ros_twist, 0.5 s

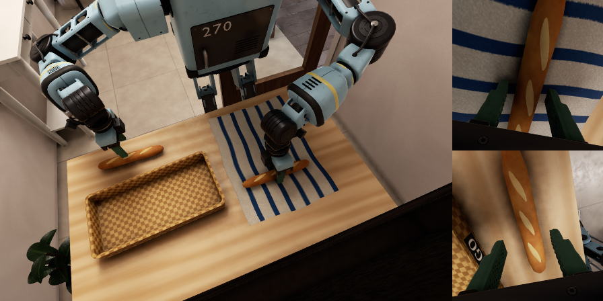R 278 -450 94, 1 1 -100, -100 3 0, 56. L 510 -9 22, 19 0 -98, 98 1 19, 47. Base. Camera 769 -212 736, -48 10 -87, 32 95 -7

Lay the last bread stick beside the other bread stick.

right_twist: {linear: {x: 0.004, y: -0.008, z: -0.027}, angular: {x: 0.00, y: 0.00, z: 0.00}}
right_gripper: {position: 0.056}
left_twist: {linear: {x: 0.014, y: 0.111, z: 0.101}, angular: {x: -0.01, y: 0.08, z: 0.00}}
left_gripper: {position: 0.047}
cmd_vel: {linear: {x: 0.000, y: 0.000}, angular: {z: 0.000}}
